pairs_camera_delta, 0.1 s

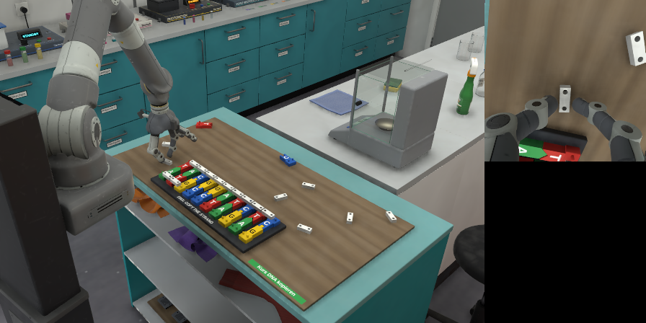R -273 -26 1749, 2 84 55, 57 -46 68, 19, tips 0 -23 176, 30 124 157, 0 20 178, -30 124 157. Base. Camera 945, 0 -85 -53

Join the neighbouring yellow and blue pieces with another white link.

position x=+0 y=+7 z=+5 rotation rx=+0.2 ry=+0.0 rz=+0.0 grip=-1 thumb thumb_x=+0 thumb_y=+2 thumb_z=+0 index index_x=+0 index_y=+0 index_z=+1 middle middle_x=+0 middle_y=-2 middle_z=+0 ring ring_x=+0 ring_y=+0 ring_z=+0 | base forward=+0 left=+0 turn_left=+0.0
